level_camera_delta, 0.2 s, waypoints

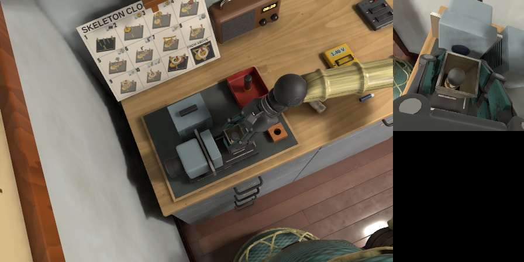R 6 951 326, -65 70 -28, -39 0 92, 50. Camera 1086, -10 93 34, 99 11 0

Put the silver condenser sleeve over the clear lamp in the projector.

R501508499500500500489
